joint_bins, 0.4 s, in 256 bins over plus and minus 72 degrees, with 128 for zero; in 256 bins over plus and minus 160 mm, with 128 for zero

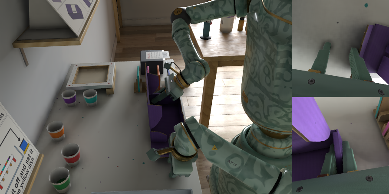R joints 86 19 -114 116 48 -106 146, 499 -50 829, 78 1 -62, 1 -100 0, 9. L joints 30 55 -26 114 97 -100 69, 455 287 825, 18 -28 -94, 2 -96 29, 35. Torso joints 273. Base. Camera 509 769 1456, 2 -80 -60, -100 0 -4

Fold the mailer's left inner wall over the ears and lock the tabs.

128 128 128 128 128 127 128 17 120 125 140 126 141 141 116 84 128 128 128 128
